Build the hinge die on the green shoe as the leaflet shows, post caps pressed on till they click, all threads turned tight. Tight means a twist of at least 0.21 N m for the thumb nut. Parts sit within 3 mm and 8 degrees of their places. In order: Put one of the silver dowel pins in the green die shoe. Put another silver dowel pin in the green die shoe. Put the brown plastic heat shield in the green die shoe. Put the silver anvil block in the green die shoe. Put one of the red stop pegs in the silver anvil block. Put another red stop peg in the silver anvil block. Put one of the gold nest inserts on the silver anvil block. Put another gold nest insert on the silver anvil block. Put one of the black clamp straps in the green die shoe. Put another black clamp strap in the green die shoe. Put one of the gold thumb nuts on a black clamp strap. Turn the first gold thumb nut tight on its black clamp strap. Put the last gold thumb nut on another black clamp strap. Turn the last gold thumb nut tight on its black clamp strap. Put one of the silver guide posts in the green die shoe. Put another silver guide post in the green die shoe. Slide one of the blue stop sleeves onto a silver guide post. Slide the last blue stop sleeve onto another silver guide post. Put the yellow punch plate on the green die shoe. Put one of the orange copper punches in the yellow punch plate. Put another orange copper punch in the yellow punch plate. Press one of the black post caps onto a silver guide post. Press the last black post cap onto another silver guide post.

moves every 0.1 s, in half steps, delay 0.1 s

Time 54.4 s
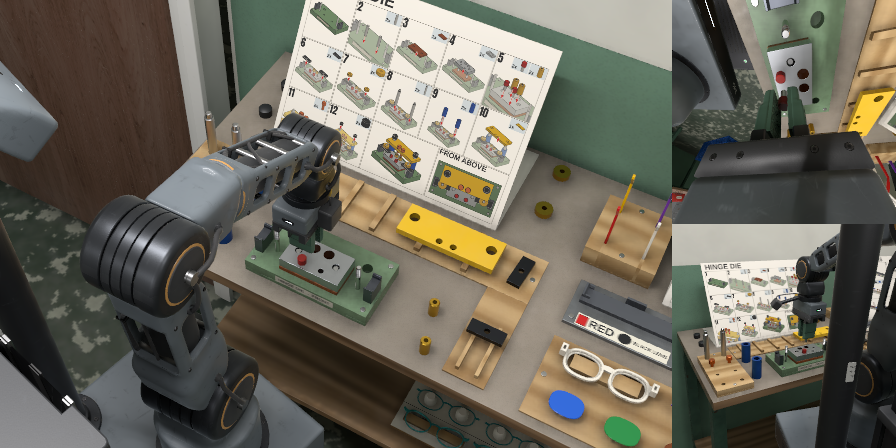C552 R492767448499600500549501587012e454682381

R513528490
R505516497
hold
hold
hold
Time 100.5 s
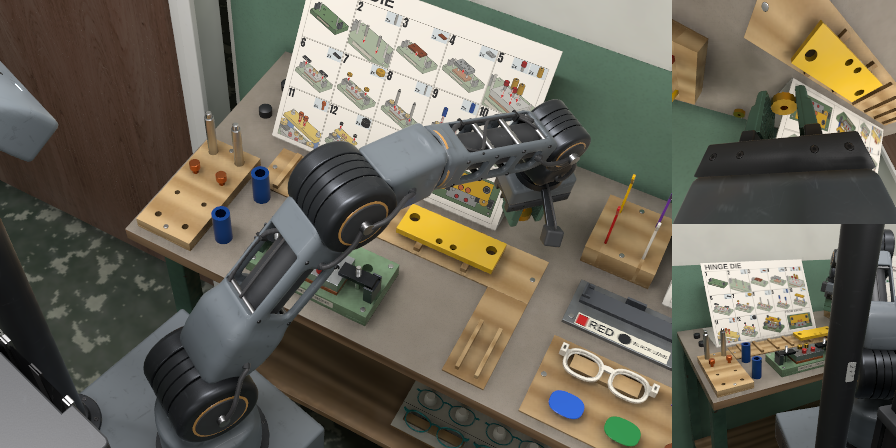C552 R569768463497599513404500474028e502700416

R408474460
R406478463
R403484466
R400488466
R400492466
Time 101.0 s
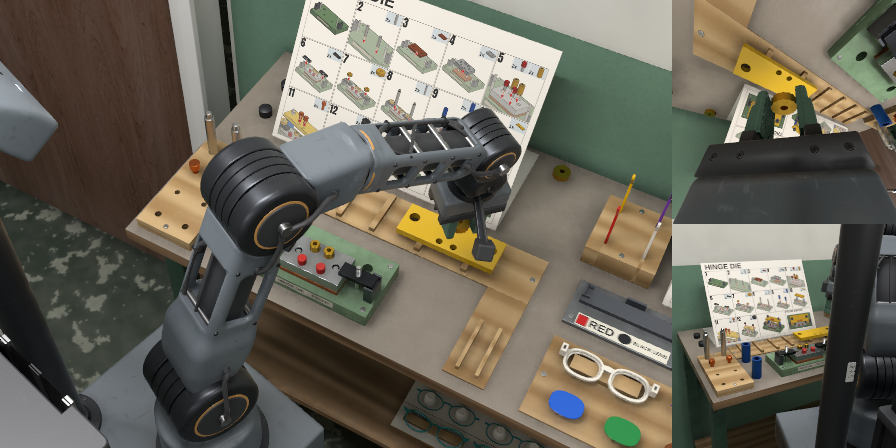C552 R544763452497599513404500473028e480686403

R401498469
R401506472
R402514473
R419522479
R439528486
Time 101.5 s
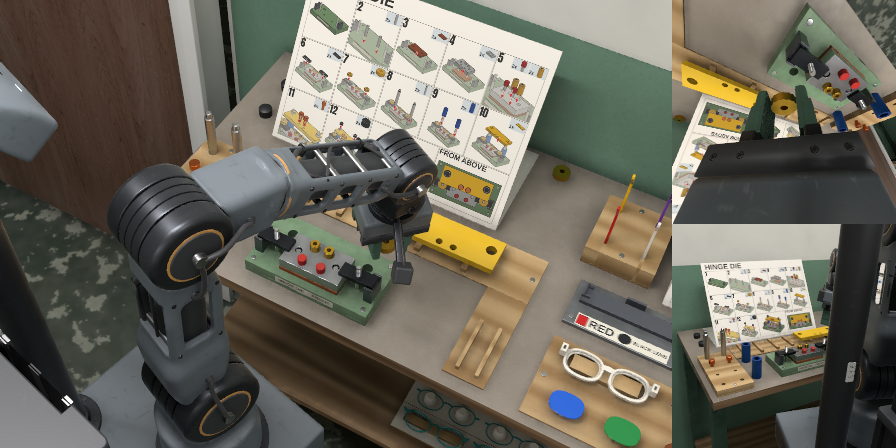C552 R517764444497599513404500473028e459681390

R462530492
R483526496
R494514498
hold
R500500500
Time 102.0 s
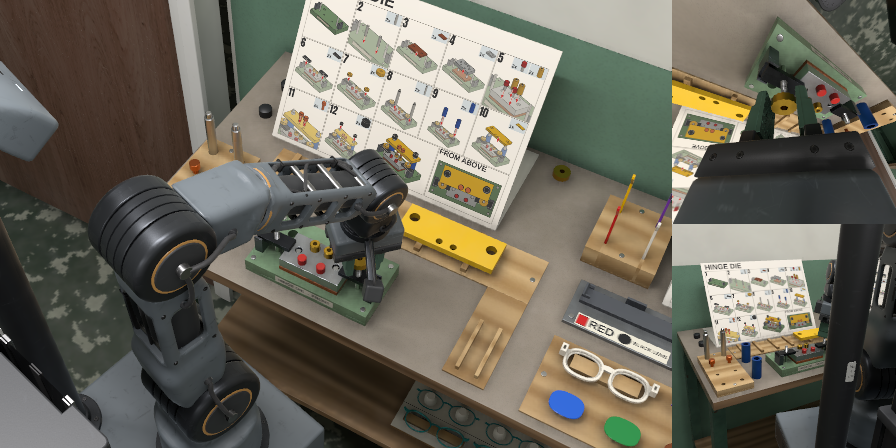C552 R510770442496599513404499473028e455682386

hold
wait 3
R498500499
R500502497
R500506497
R500508500
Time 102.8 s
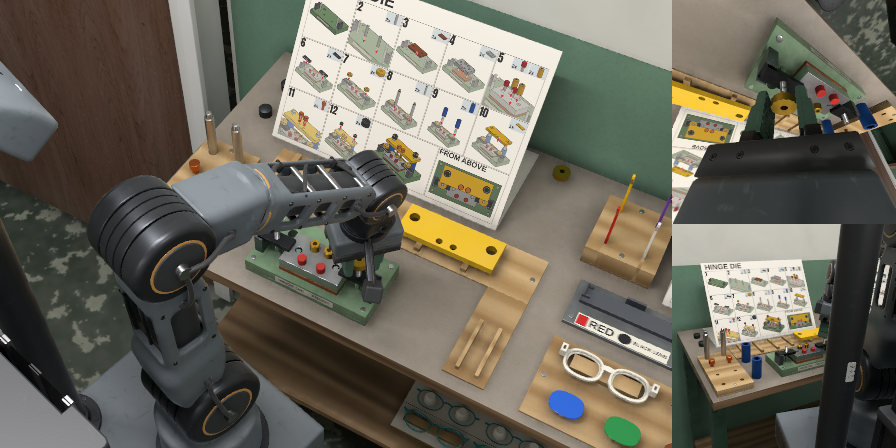C552 R510770442496599513404500473028e455682386

R500510500
R500510500
R500510500
R500508500
R500508500
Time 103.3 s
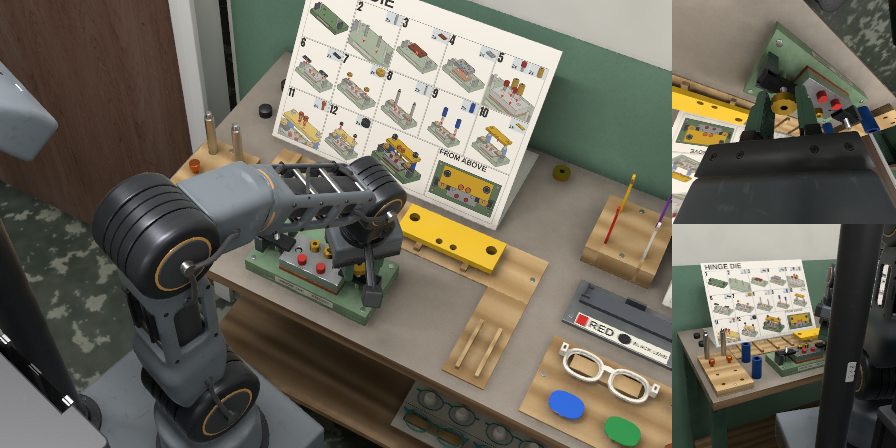C552 R510773442496599513404499473028e456681387

R500508500
R500510500
R500508500
R500500500
hold
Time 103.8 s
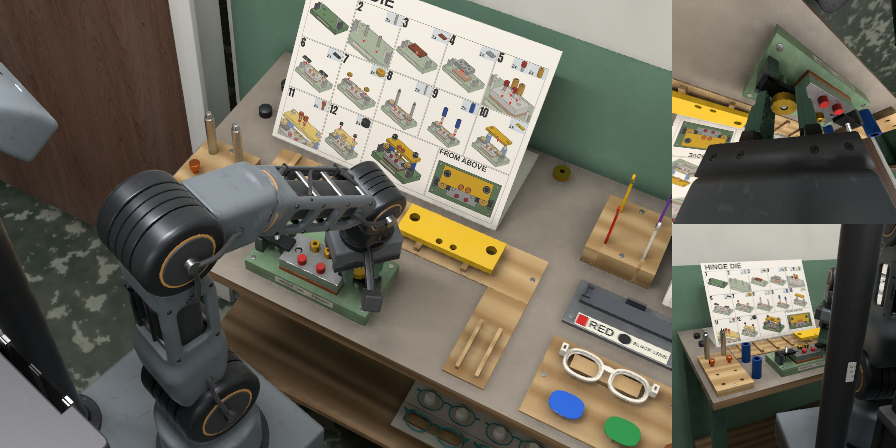C552 R510775442496599513404499473028e457681388

hold
hold
hold
hold
R500500500500500500510
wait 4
R500498500497500500500
R500498500493500496500
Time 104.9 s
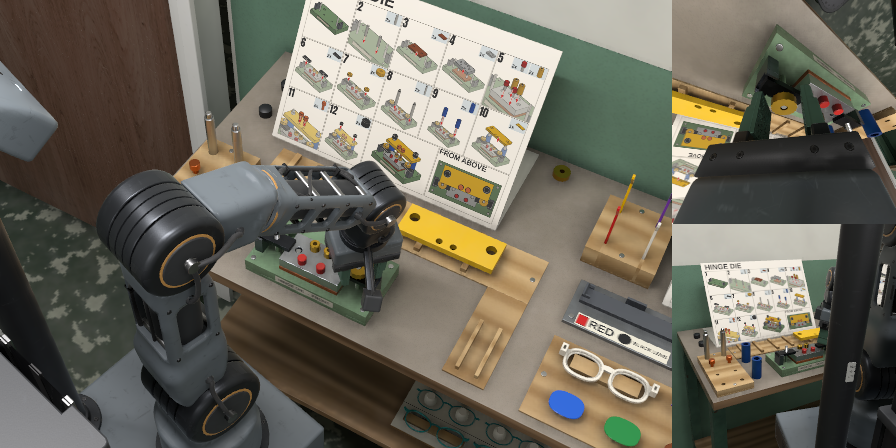C552 R510775442496599513404499473038e457681388

R500498500488500495500
R500500500485500496500
R500502500487500497500
R500502500488500498500
hold
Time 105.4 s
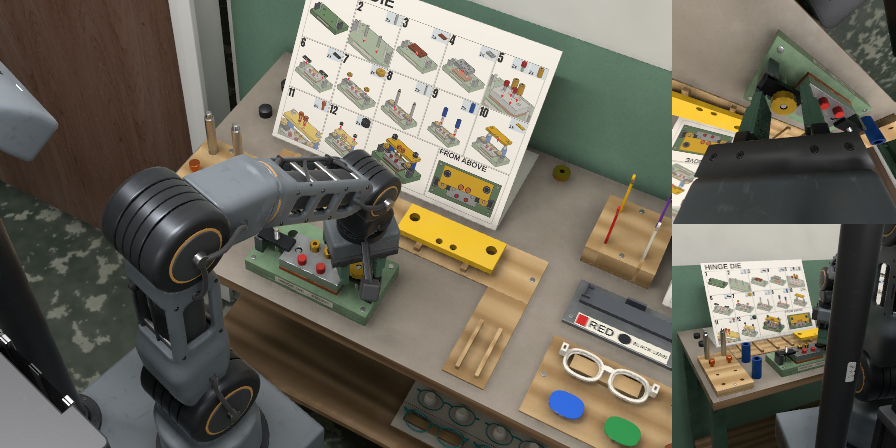C552 R510775442499600502404500473038e459681389

hold
R500500500500500500461
hold
R500500500
hold
hold
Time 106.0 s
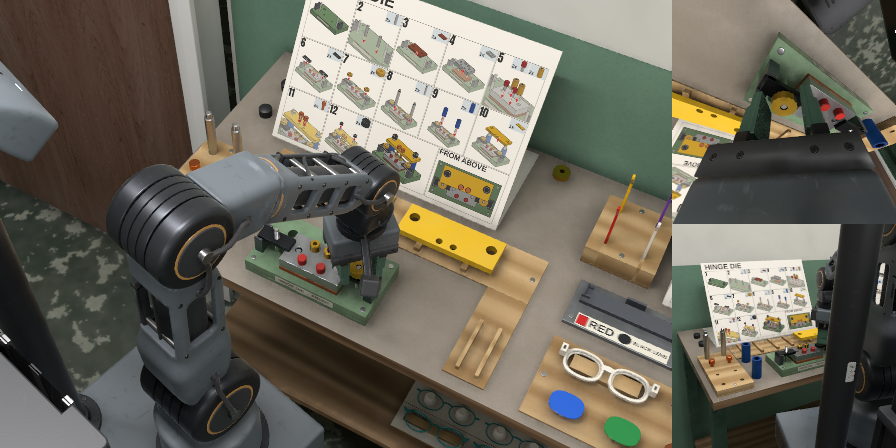C552 R510775442500600499404499473034e459681390

hold
hold
hold
R500500500500544500500
R500500500500588500500
R500500500500602500500
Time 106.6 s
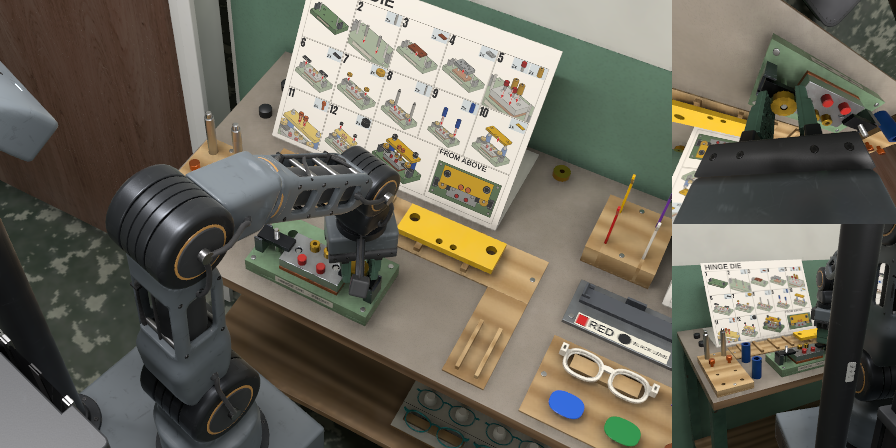C552 R510775442500600499400500496028e459681390

R498500499500604500500
R498500499500604500500
R498500499500604500500
R498500499500606500500
R498500499500606500500
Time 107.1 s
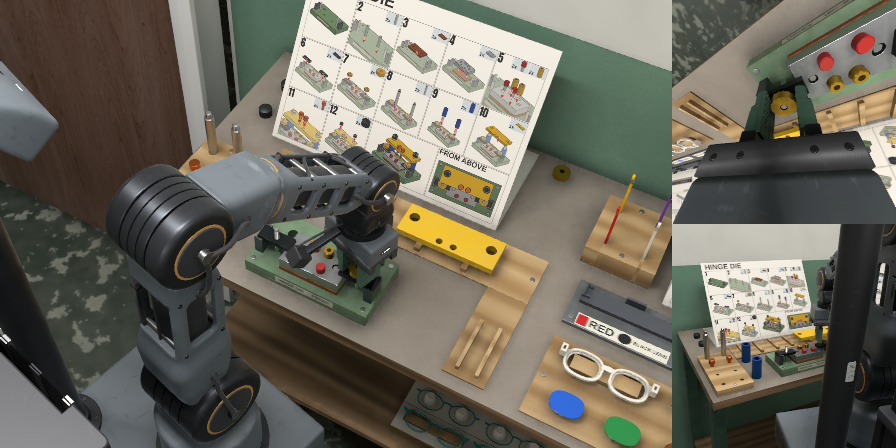C552 R510775442500600500441500581028e459681390

R498500499500604500500
R498500499499604502500
R498500499499604502500
R497500500500604500500
R499500502500604500500
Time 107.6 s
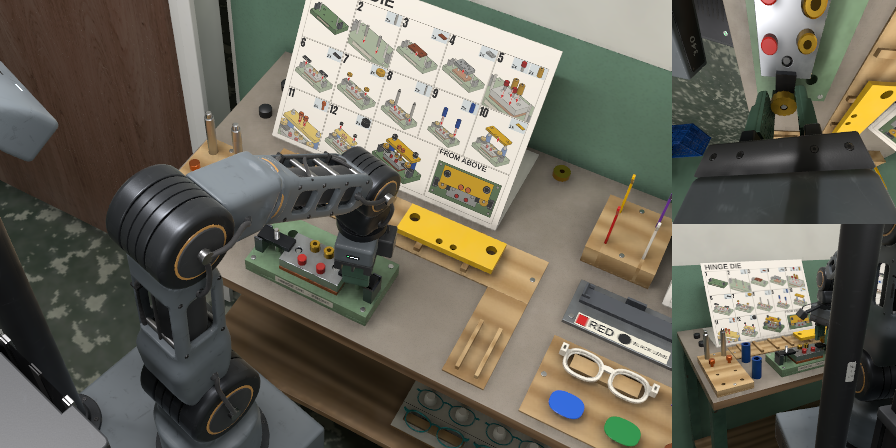C552 R510775441500600499535501594028e459681390

R499500502500606500500
R499500502500606500500
R499500502500604500500
R499500502500604500500
R499500502500604500500
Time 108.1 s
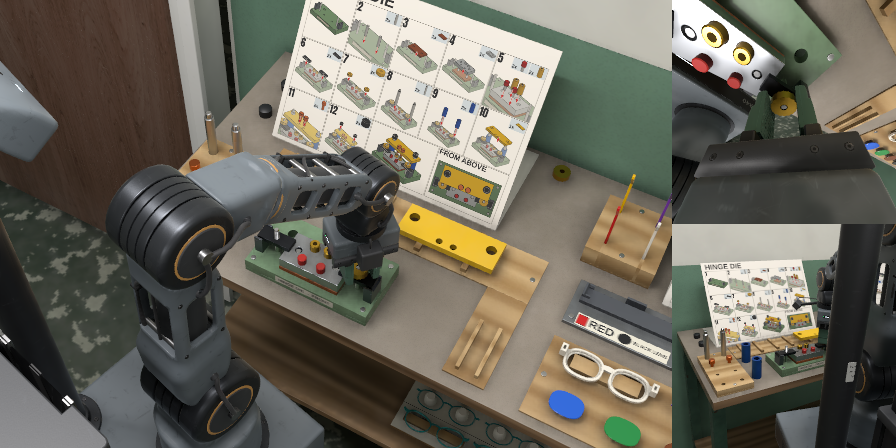C552 R510775441500600499598500522028e459681390

R499500502500604500500
R499500502500598500500
R499500502500560500500
R500500500500520500500
hold
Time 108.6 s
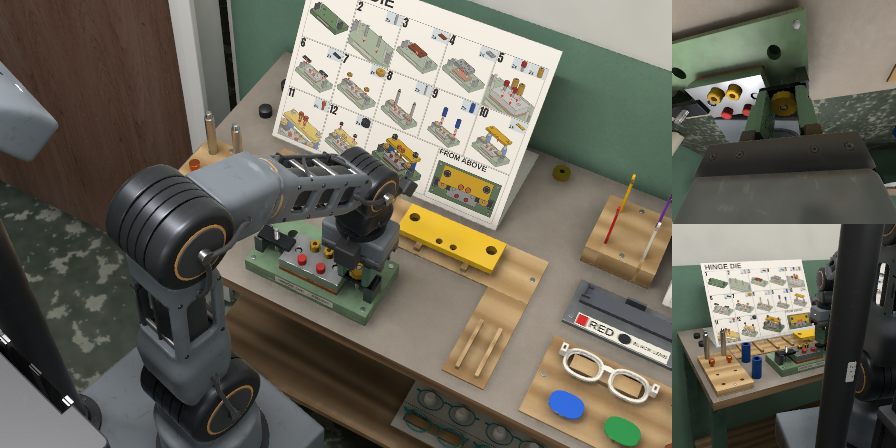C552 R510775441500600499586500449028e459681390

hold
R499500502500500500510
R499500502500500500507
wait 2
R500500500
hold
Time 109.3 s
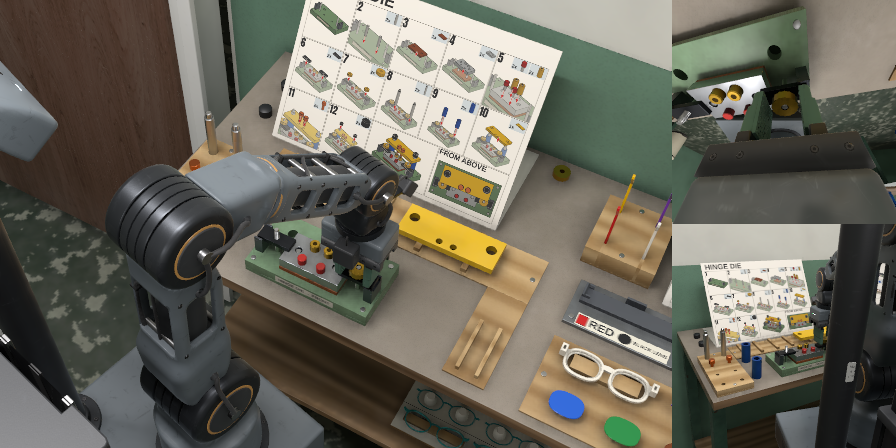C552 R510775442500600499586500448035e459681390

R500500500500476500500
R500500500500430500500
R500500500500400500500
R500500500499392502500
R500500500499390502500
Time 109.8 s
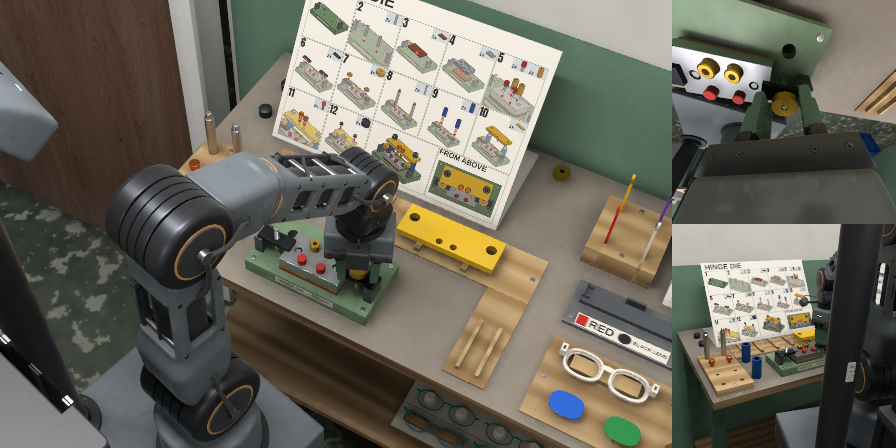C552 R510775442500600499600500501035e459681390

R500500500500390500500
R501500498500390500500
R501500498500390500500
R502500501500390500500
R500500500499390502500
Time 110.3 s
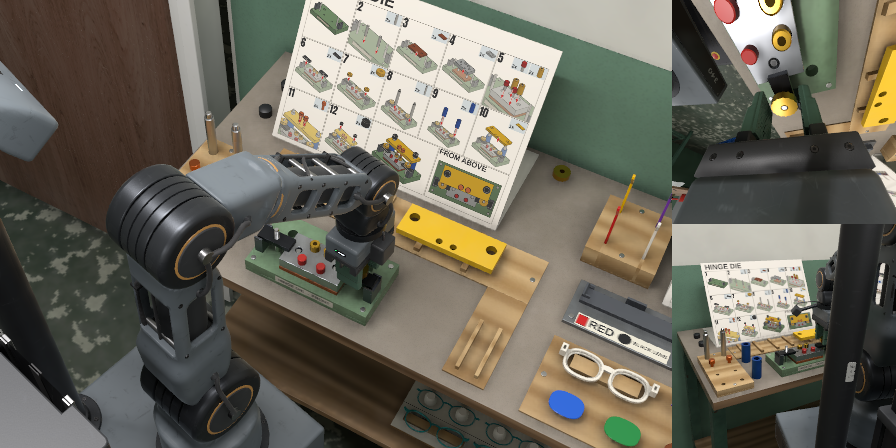C552 R510775441500600499559501581035e459681390

R500500500499390502500
R500500500500390500500
R500500500500392500500
R500500500500390500500
R500500500500390500500
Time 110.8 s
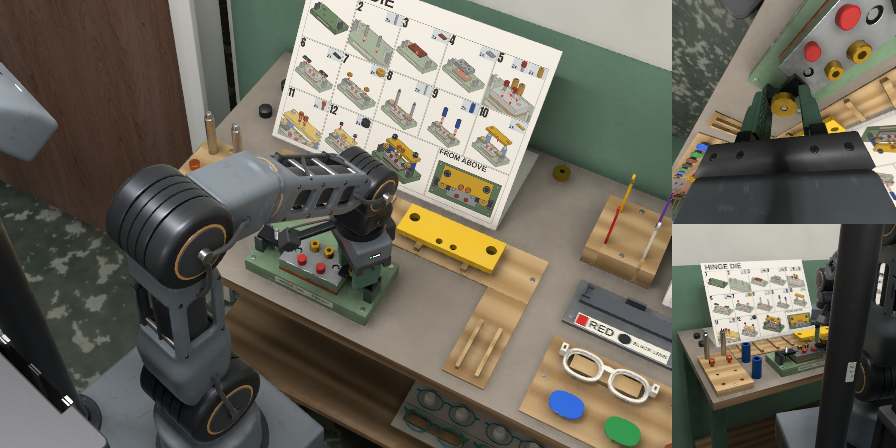C552 R510775442500600499451501587035e459681390

R500500500500390500500
R500500500500390500500
R500500500500390500500
R500500500500390500500
R500500500498390499500
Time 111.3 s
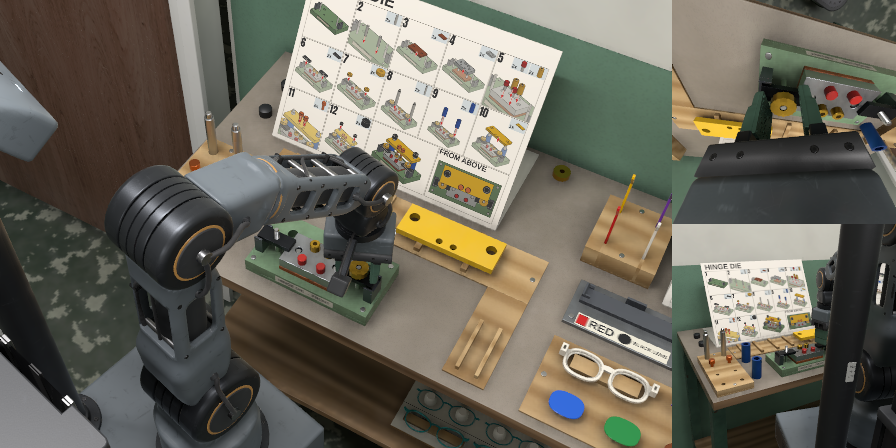C552 R510775442500600500400500501035e459681389

R500500500498390499500
R500500500499390502500
R500500500499390502500
R502500501500390500500
R500500500500390500500
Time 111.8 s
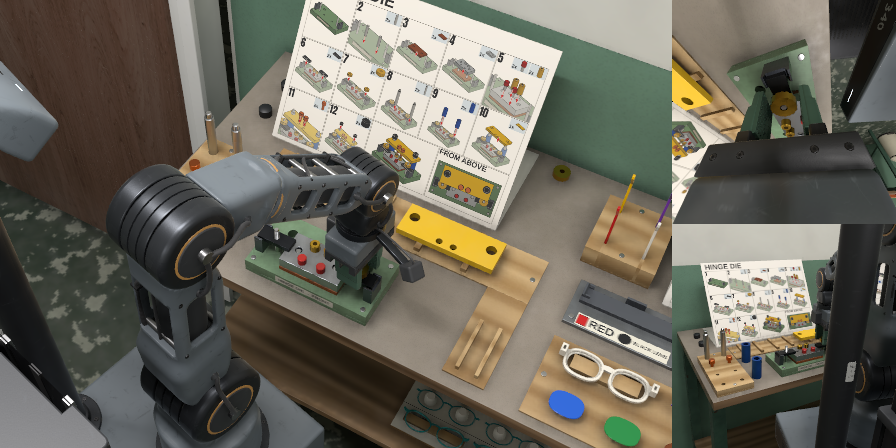C552 R510775442500600499449499414035e459681390

R500500500500392500500
R500500500500390500500
R500500500500390500500
R500500500500414500500
R500500500500460500500
